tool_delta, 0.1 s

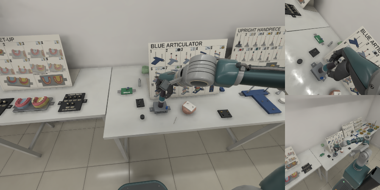R 94 383 347, -3 100 4, -46 -5 89, 29, tips 14 25 124, 24 68 125, 7 69 125, -10 40 65, -21 39 59. Base. Head -6 49. Camera 518, 0 75 66, 100 0 0

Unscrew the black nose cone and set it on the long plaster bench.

R500501500499498545501t500500500i500500500m500500500l499500499 B500500500
